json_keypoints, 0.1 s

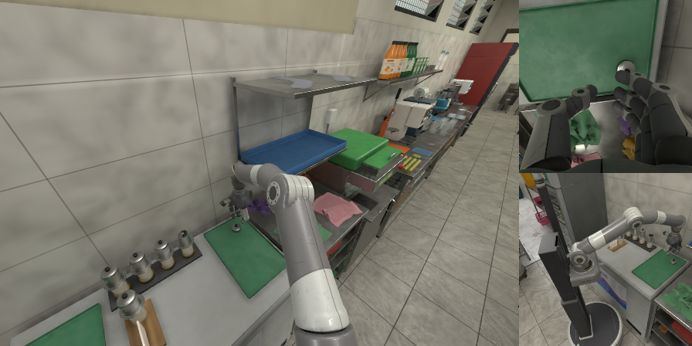R 766 87 166, 4 2 -100, 95 32 4, 28, tips 0 -26 176, 30 24 178, 0 25 178, -30 24 178. Base. Camera 28 139 901, 83 -17 -54, -20 -98 0
{"arm": {"points": [761.7, 84.5, 285.5, 743.5, 79.1, 164.7, 788.5, 94.4, 166.6], "thumb": [0.0, -26.3, 175.6], "index": [30.3, 24.1, 178.0], "middle": [0.0, 24.7, 178.2], "ring": [-30.3, 24.0, 177.9]}, "base": [0.0, 0.0, 0.000]}

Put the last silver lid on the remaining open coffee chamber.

{"arm": {"points": [788.2, 95.5, 244.4, 773.7, 90.8, 123.0, 819.2, 106.3, 126.5], "thumb": [0.0, -26.7, 175.2], "index": [30.3, 24.5, 178.1], "middle": [0.0, 24.3, 177.4], "ring": [-30.3, 24.3, 178.0]}}
